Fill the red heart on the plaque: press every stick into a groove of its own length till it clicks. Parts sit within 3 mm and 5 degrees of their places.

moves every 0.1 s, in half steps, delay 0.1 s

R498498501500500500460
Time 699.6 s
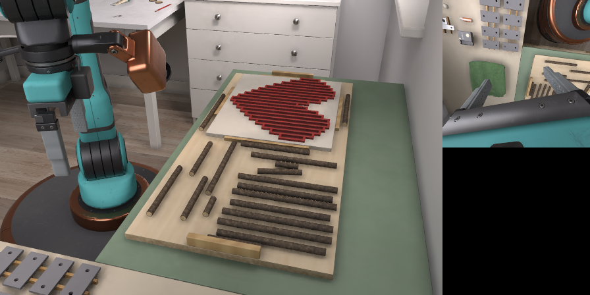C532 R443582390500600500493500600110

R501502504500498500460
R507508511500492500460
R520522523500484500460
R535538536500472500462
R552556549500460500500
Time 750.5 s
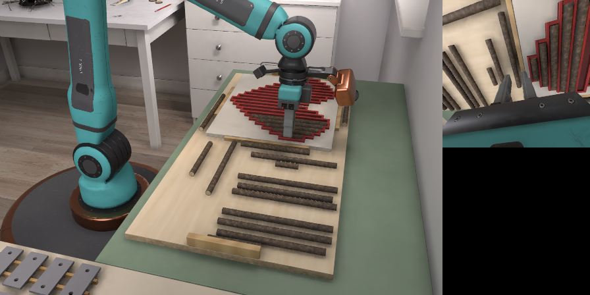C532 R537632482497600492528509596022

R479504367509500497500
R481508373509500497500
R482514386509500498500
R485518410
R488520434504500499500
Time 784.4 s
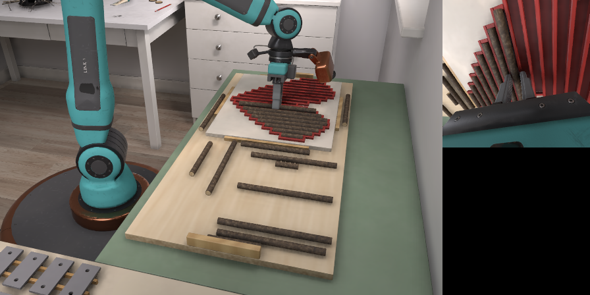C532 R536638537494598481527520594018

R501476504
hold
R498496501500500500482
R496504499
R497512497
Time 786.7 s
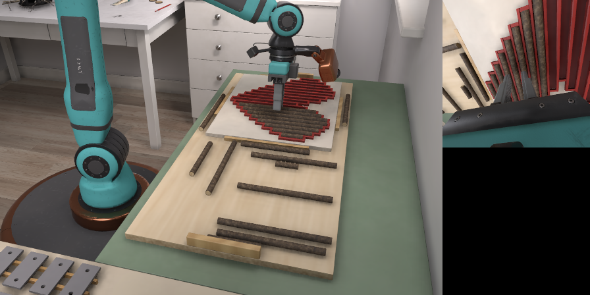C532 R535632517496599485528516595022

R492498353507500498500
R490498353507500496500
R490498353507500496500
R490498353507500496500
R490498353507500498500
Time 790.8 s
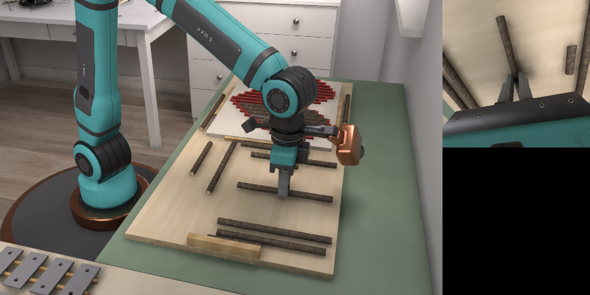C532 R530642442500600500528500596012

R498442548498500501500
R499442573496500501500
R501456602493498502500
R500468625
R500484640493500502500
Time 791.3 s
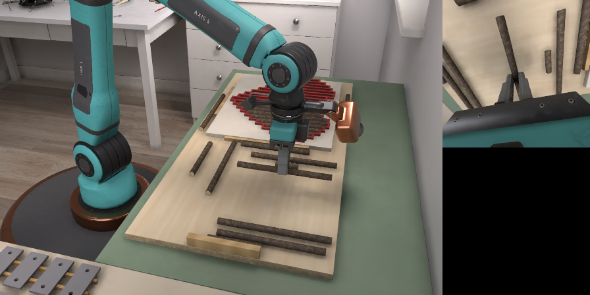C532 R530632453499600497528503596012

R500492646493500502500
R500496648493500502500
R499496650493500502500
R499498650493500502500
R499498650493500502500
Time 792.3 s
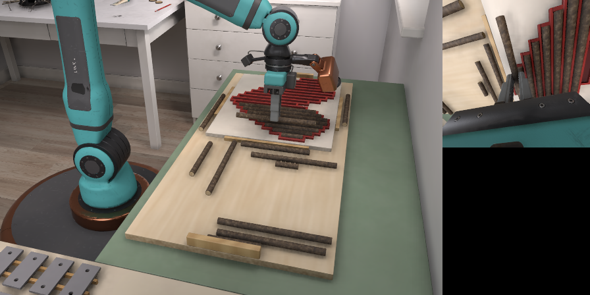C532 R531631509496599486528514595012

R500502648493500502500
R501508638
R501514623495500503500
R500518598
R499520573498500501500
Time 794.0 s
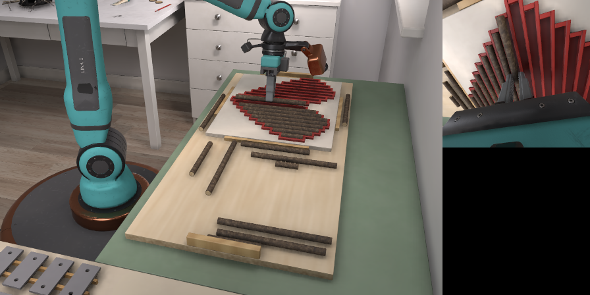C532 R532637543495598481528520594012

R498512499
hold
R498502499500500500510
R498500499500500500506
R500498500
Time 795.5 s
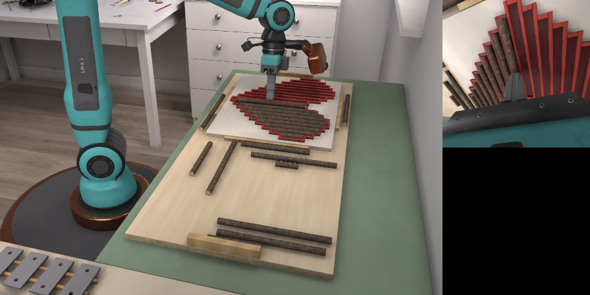C532 R532636544495598481528520594000

R495526494
R496524493
R497520495
hold
R497520495
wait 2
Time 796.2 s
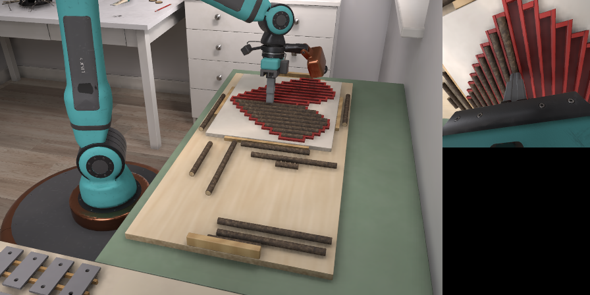C532 R532638543495598481528520594000

R497514495
R497506495
R500492494
R503480490
R518468480502500499500
R537460473505500497500
R564466459507500498500
R588478443509500497500
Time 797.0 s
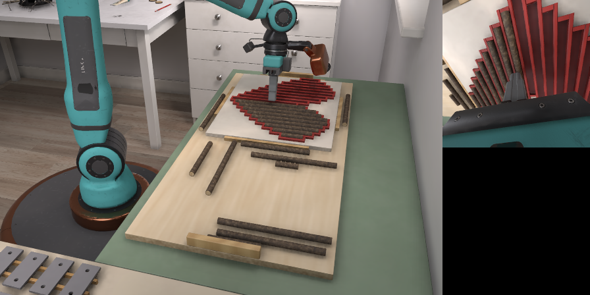C532 R535634540495598482528518594000

R608488430512500495500
R622494421514500496500
R626496419514500494500
R629498417514500496500
R624500420514500494500
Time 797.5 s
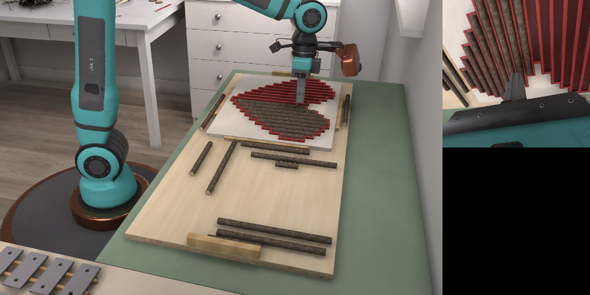C532 R556632527497600491528510596000

R617502424514500496500
R599508435512500495500
R578514448509500497500
R551518467
R529520481
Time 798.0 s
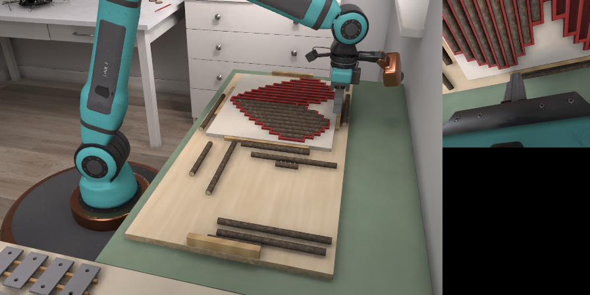C532 R577634514499600499528501596000

R512518493
R505516497
R500510500
R500506500
hold
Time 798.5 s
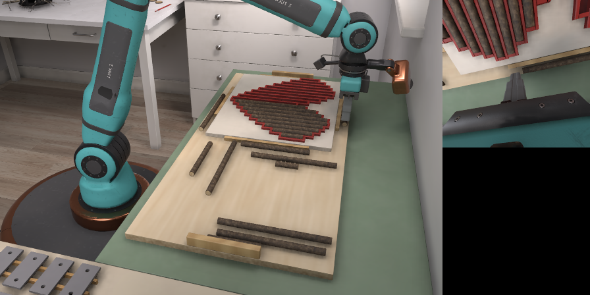C532 R579637512500600500528500596000

hold
R498498501
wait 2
R498510501
R498520501
R498528501
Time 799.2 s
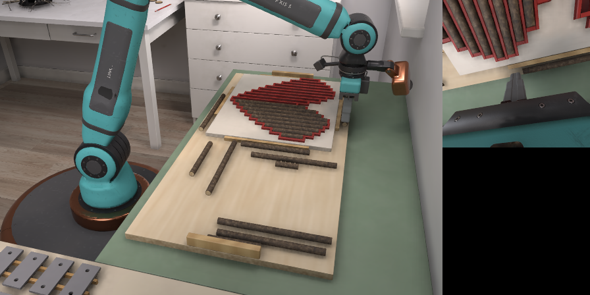C532 R579638512500600500528500596000

R498526501
R498518501
R497512503
R498504506
R500502513
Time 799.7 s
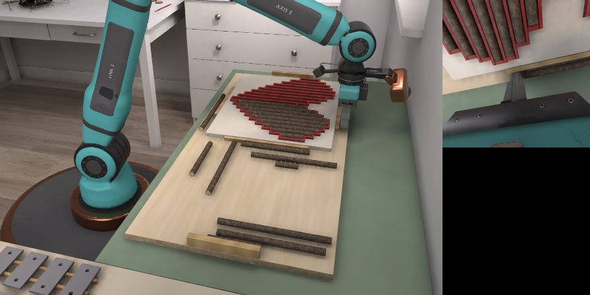C532 R579643513500600500528500596000

R504498522
R507498533
R512496545
R514498552
R516498557
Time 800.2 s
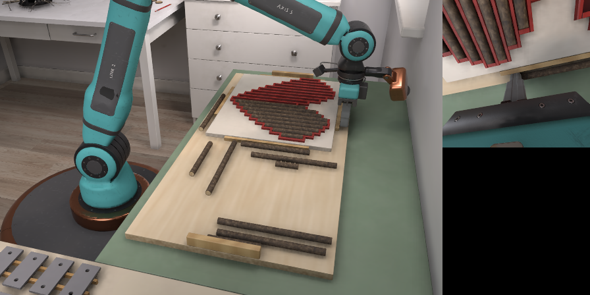C532 R581643518500600500528500596000

R515498561
R515498563
R515496561
R514498556
R513498548
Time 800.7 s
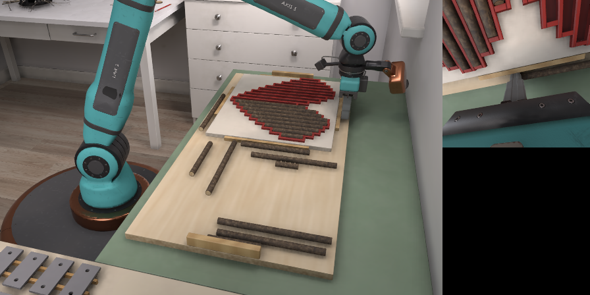C532 R584643529500600500528500596000

R509498538
R507498527
hold
R500494506
R498484501
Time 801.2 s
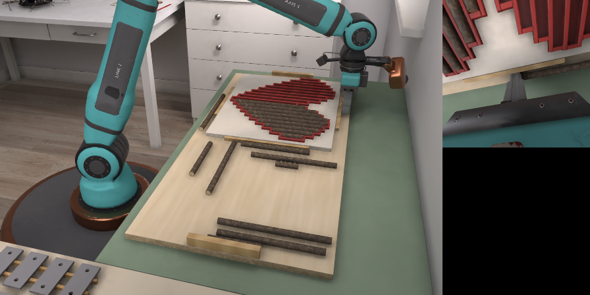C532 R586643535500600500528500596000

R496472499
R498464499
R498466499
R500476500
R498486499
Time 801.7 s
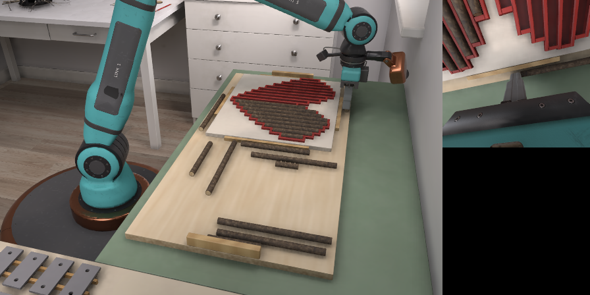C532 R586639535500600500528500596000

hold
hold
hold
R498494499
R499488502500504500500
R500480506500512500500
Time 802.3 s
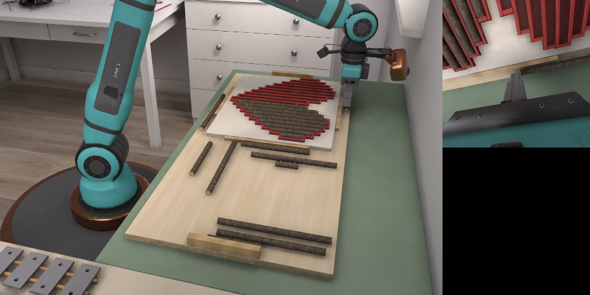C532 R586637535500600500529500596000

R504474516500526500522
R507472525500544500500
R508474536500560500500
R510480543500574500500
R513486548501584498500
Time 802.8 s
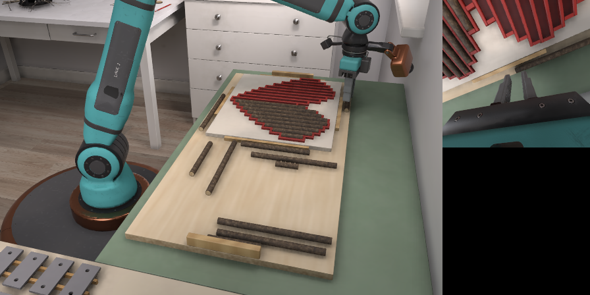C532 R587633540500600500554500584022

R514492550501590498500
R514494552500592500500
R514496552500592500500
R514496552500592500500
R514500552500592500500
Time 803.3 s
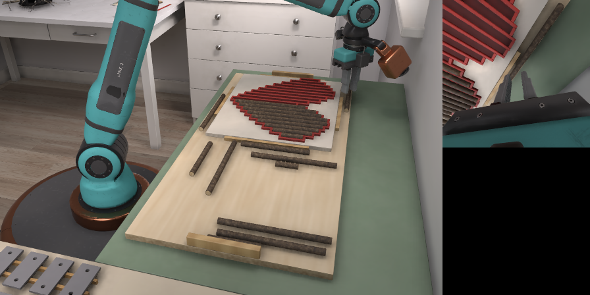C532 R590632548500600500590500544022

R514502552500592500500
R513508548500586500500
R512514543500578500500
R509518534500562500500
R507520525500546500500
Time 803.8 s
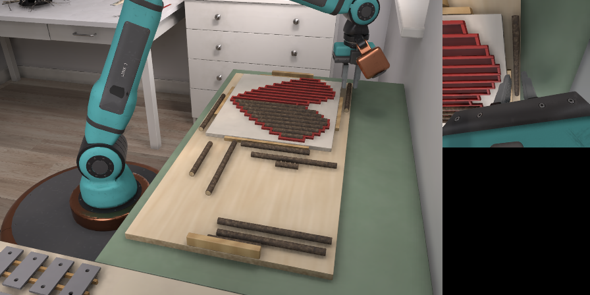C532 R593634558500600499599500484022

R504518516500528500500
R500516508
hold
R498506499
hold
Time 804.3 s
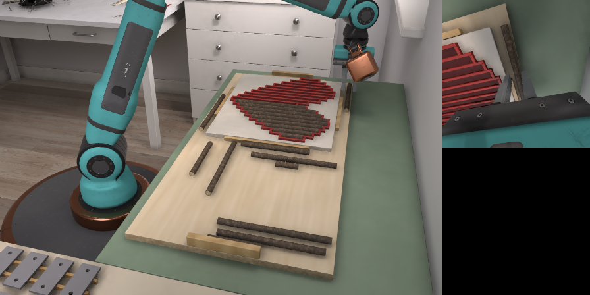C532 R593637560500600499596500472022

hold
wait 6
R499506498
R501516498
R500524500
R500524500
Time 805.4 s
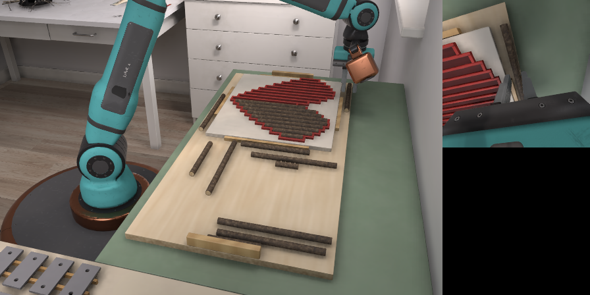C532 R594639560500600499596500472022

R498520499
R498512499
R498508499
hold
hold
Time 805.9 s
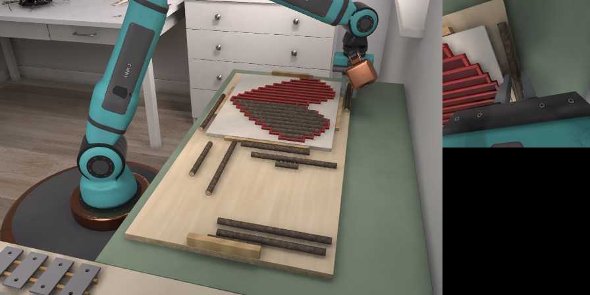C532 R594643560500600499596500472022

hold
R498498499500500500478
hold
hold
hold
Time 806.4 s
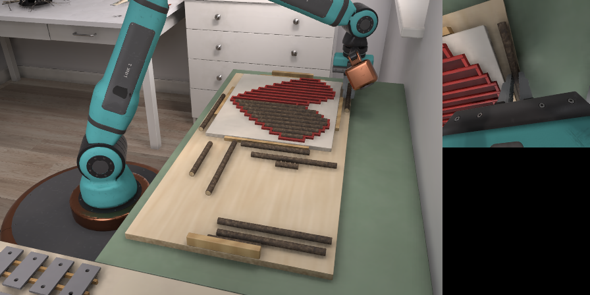C532 R594643560500600499596500472012

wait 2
R498488499
R496478499
R490460499500494500500
R480448498500486500500
R460442494499472502500
R438444490498460506500
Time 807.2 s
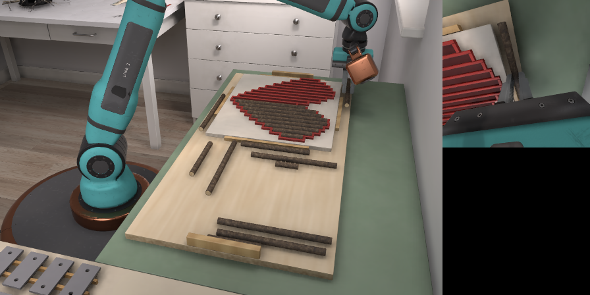C532 R591637560500600499597500477012

R412456486496444507500
R394470483495430509500
R382484482495422511500
R377492480495418511500
R375496479495418511500
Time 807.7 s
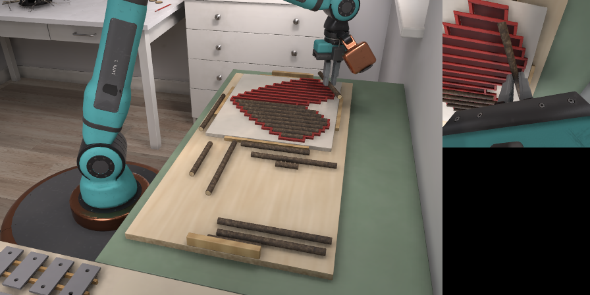C532 R575631557496600496599505516012

R373496477493416510500
R373496477493416510500
R375498477493416510500
R377500480495416511500
R379502480495418511500
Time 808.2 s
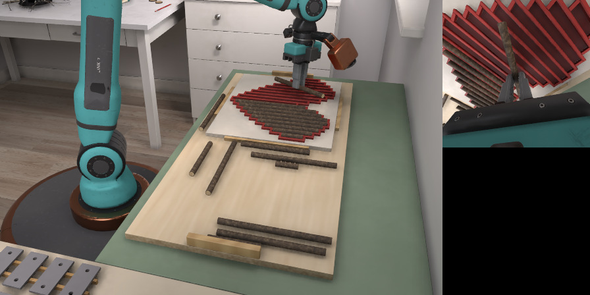C532 R551631553493599488575513565012

R385506480495422511500
R397512482495430509500
R417518484496444507500
R438520490496460505500
R462518493499476504500
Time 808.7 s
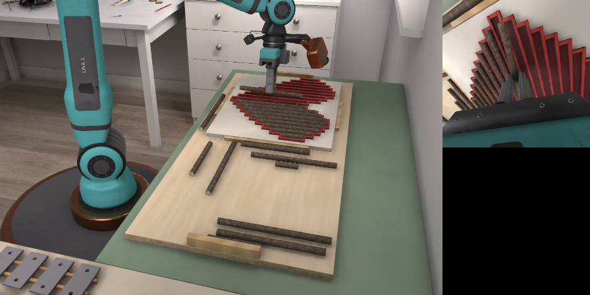C532 R530634550495598481533519592012

R480514498
R492510500499494502500
hold
hold
hold
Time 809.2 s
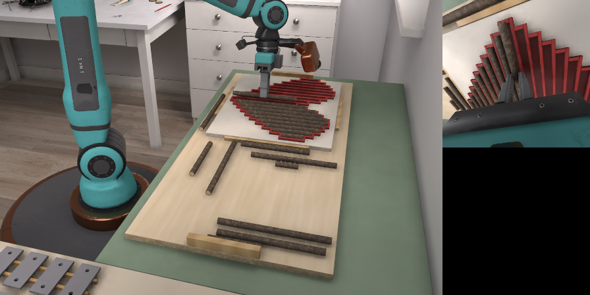C532 R528636550494598481528520594012

hold
R498506499
R500512500
R500516500
R500514500
R498508499
R498504499501500498510
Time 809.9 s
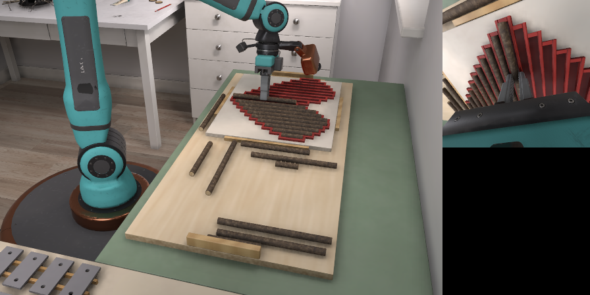C532 R528639550494598480528520594012

R498500499500500500506
hold
R498500499
R498498499
R499486502
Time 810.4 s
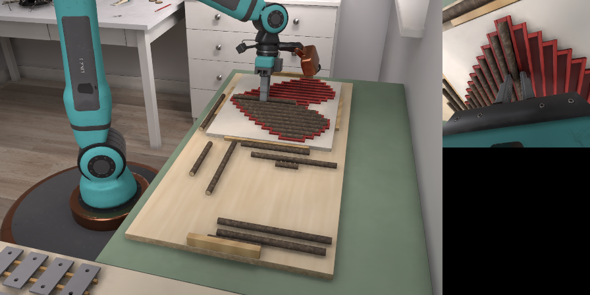C532 R528639550494598480528520594018

R499474504
R501470504
R499476504
hold
R498496499501500498482
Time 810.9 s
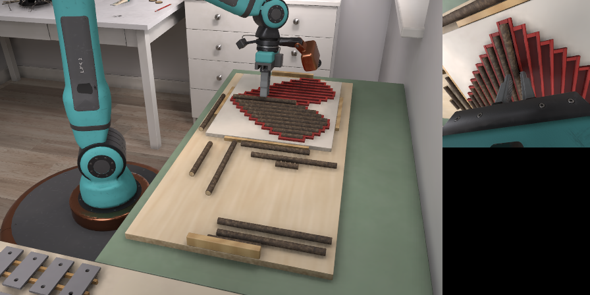C532 R528635550494598480528520594018

R498504499
R497512497
R497520495
R498526493
R498526493
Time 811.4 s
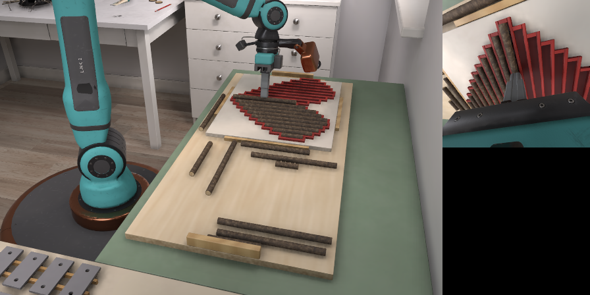C532 R528637550495598481528520594000

R496524493
R497520495
hold
R497520495499500502500
hold
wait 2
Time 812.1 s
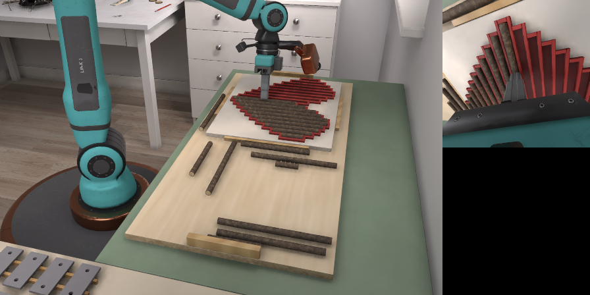C532 R528638550495598481528520594000

R497514495
R495506494
R496494493
R496480486500500500522
R495468469
R494460450502500499500
R494466423
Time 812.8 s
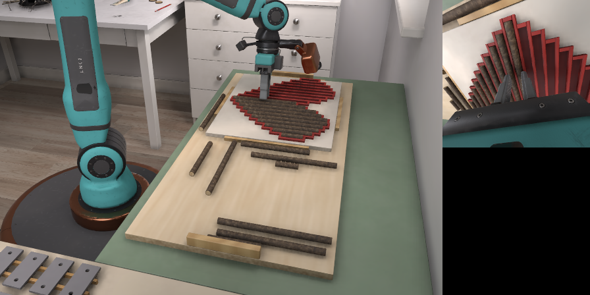C532 R528635546494598481528520594022

R493476396505500497500
R492488372
R490494357505500497500
R488496350505500497500
R489498348
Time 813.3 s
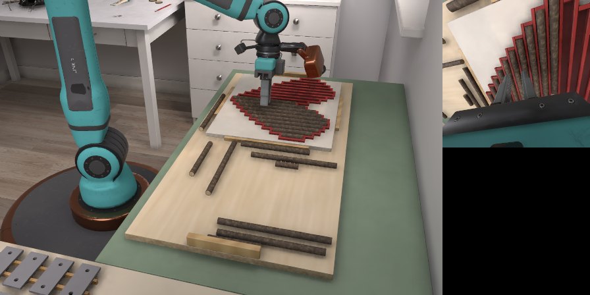C532 R527632523496599485528516595022

R487498346504500499500
R489498347504500499500
R489498347504500499500
R489498347505500497500
R489498347
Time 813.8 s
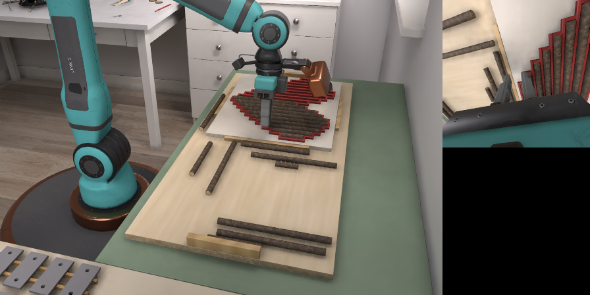C532 R525632495496599489528512595022

R489498347503500497500
R489498347502500499500
R490498345504500499500
R489498347504498499500
R487500346504498499500
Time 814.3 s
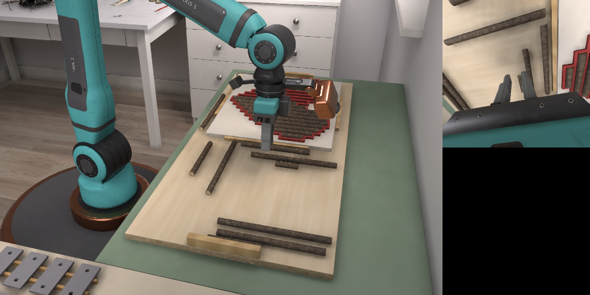C532 R523632465498600493528508596022

R487498346502500499500
R489498347504500499500
R489498347504500499500
R489498347505500497500
R489500347
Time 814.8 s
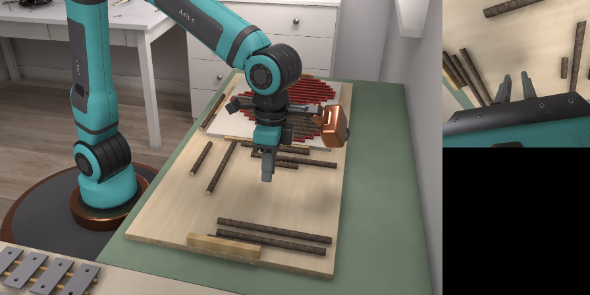C532 R521632436499600497528504596022

R488502350503500497500
R490508359502500499500
R492514374504500499500
R492520400
R495520427
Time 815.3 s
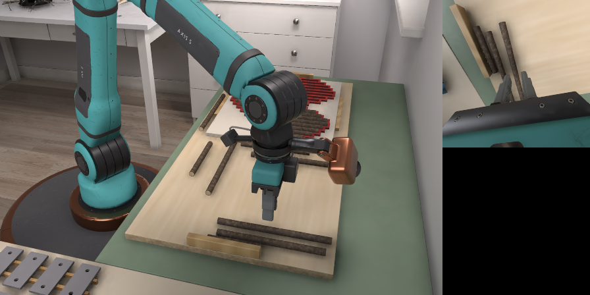C532 R519634410500600500528500596022

R496518457
R496514478
R498508493
R499504498
hold
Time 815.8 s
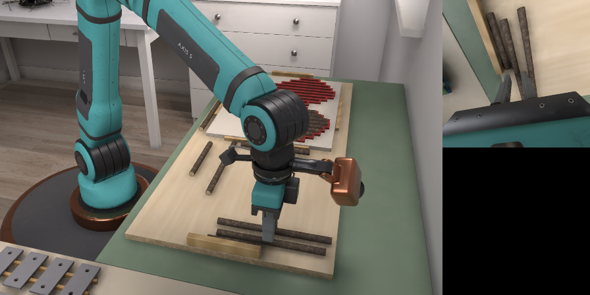C532 R519637404500600500528500596022

hold
R498498501
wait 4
R499496504
hold
hold
R499506504
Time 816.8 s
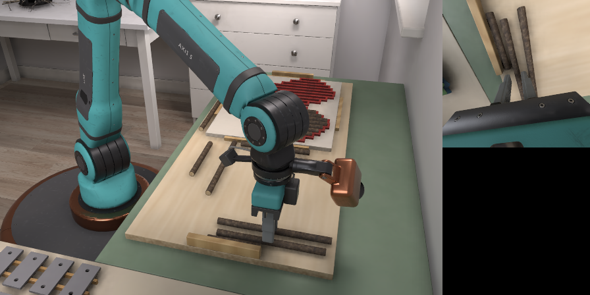C532 R519638404500600500528500596022

R498516506500498500500
R498524506
R498524506
R499520504
R499514502
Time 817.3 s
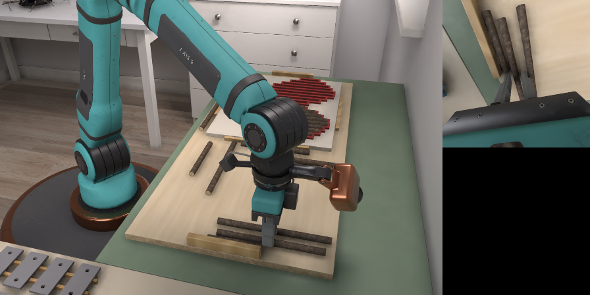C532 R519641405500600500528500596022

hold
hold
hold
R498498501500500500478
hold
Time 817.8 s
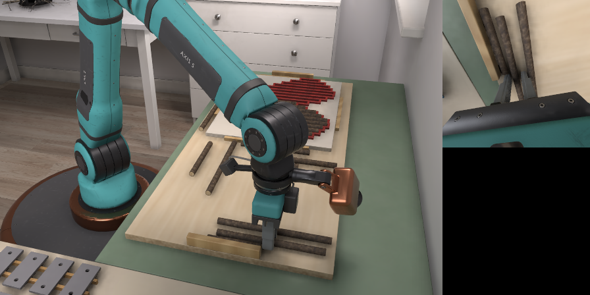C532 R519643405500600500528500596020

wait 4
R499488502
R499478504
R500460513
R501448525
R502440549498500499500
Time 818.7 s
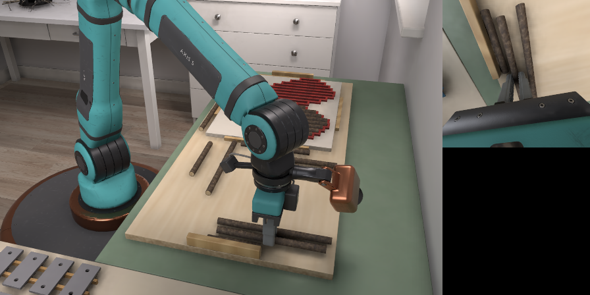C532 R519640405500600500528500596012

R505442575
R508454605496500501500
R510470626496500501500
R512484641496500501500
R512492648496500501500
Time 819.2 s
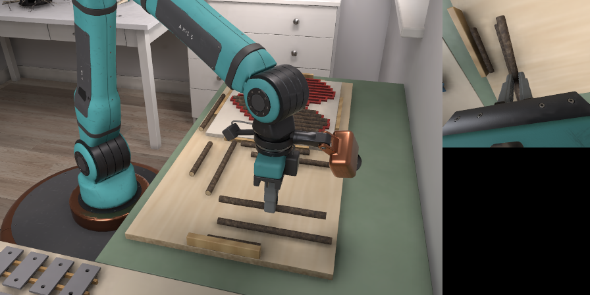C532 R521631422499600497528503596012

R512496650496500501500
R513498652496500501500
R513496652496500501500
R513496652496500501500
R513496652496500501500
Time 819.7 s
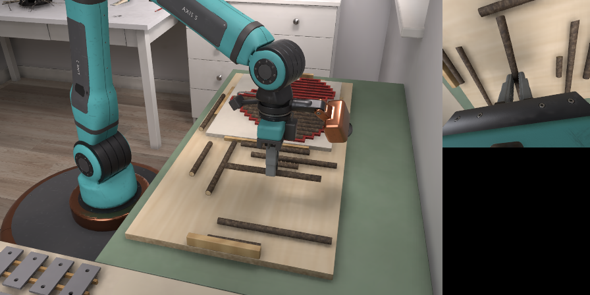C532 R524631450498600494528507596012

R513498652496500501500
R514498650496500501500
R514498650496502501500
R513498652496502501500
R511496652496500501500
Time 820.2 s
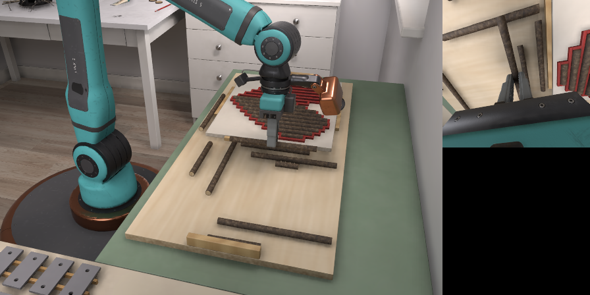C532 R527631479497599490528511595012

R513496652496500501500
R513498652496500501500
R513498652
R513498652498500501500
R513498652497500503500
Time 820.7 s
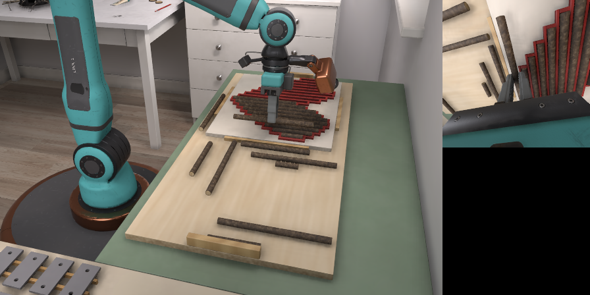C532 R530631505497599486528514595012

R514498650495500503500
R516500651
R514502648496500501500
R512508641498500501500
R512512627498500501500
